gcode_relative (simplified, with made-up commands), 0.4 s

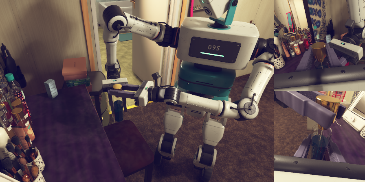R 396 -352 134, 77 51 -39, 55 -84 0, 48. L 378 -377 232, 1 -99 -13, -100 -1 1, 38. Camera 1011 -43 739, -76 -27 -59, -35 94 2

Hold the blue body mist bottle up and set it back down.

T1 G91 G1 X0.0 Y0.0 Z0.0 A0.0 B0.0 C0.0 S38.1
T2 G91 G1 X0.8 Y0.4 Z-18.0 A0.1 B-0.5 C0.0 S29.1
